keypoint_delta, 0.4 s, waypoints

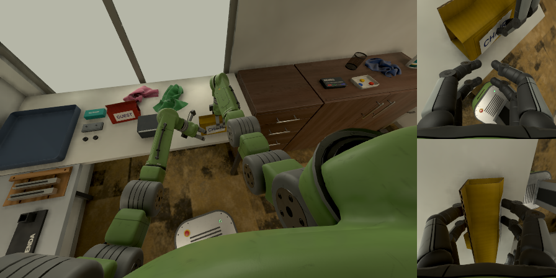R 61 719 550, 3 98 -17, 19 -18 -97, 51, tips 18 -34 146, 18 33 146, -18 34 146, -18 -34 146. L -40 692 451, 49 84 23, 78 -31 -53, 16, tips 18 16 147, 18 -17 147, -18 -16 146, -18 16 147. Base. Head -18 58. Camera 757, 0 85 52, 100 0 0

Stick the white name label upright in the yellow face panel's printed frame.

R500500500502497486497502514t500512497i500482495m500480495r500520495 L459477498496501503503498498t500500500i500500500m500501500r500500500
